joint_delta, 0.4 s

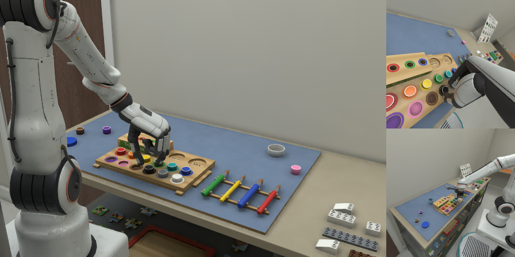R joints -16 -3 134 -61 59 92, 478 0 69, -3 4 -100, 46 -88 -5, 16, tips 21 40 176, 22 93 178, 9 62 105, -14 57 93, -30 55 84. Torso joints 493. Base. Camera -509 -580 677, 84 37 -41, 41 -91 1

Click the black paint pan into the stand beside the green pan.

R516495493531492465491t500505500i501490500m500500501r500500501l500500501 B500500500
